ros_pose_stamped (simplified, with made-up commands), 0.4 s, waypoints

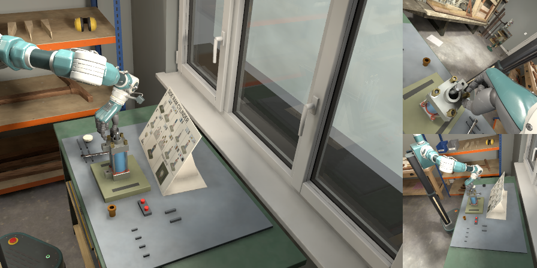R 249 -446 1005, -4 3 -100, -94 33 5, 7, tips 16 32 125, 16 63 126, 6 45 69, -10 42 62, -21 41 56. Base. Camera -837 -1258 1920, 77 30 -56, 40 -92 6
pose: {position: {x: 0.2495, y: -0.4464, z: 1.0046}, orientation: {x: 0.578, y: -0.816, z: -0.022, w: 0.008}}
gripper: {position: 0.0071}
thumb: {thumb_x: 0.0165, thumb_y: 0.0319, thumb_z: 0.1246}
index: {index_x: 0.0165, index_y: 0.0626, index_z: 0.1257}
middle: {middle_x: 0.0063, middle_y: 0.0453, middle_z: 0.0695}
ring: {ring_x: -0.0100, ring_y: 0.0419, ring_z: 0.0622}
little: {little_x: -0.0214, little_y: 0.0408, little_z: 0.0563}
base: {forward: 0.0000, left: 0.0000, turn_left: 0.000}

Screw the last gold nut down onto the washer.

pose: {position: {x: 0.2494, y: -0.4463, z: 1.0046}, orientation: {x: 0.578, y: -0.816, z: -0.021, w: 0.006}}
gripper: {position: 0.0000}
thumb: {thumb_x: 0.0058, thumb_y: 0.0397, thumb_z: 0.1238}
index: {index_x: 0.0266, index_y: 0.0548, index_z: 0.1248}
middle: {middle_x: 0.0063, middle_y: 0.0452, middle_z: 0.0695}
little: {little_x: -0.0210, little_y: 0.0410, little_z: 0.0554}
base: {forward: 0.0000, left: -0.0007, turn_left: 0.000}
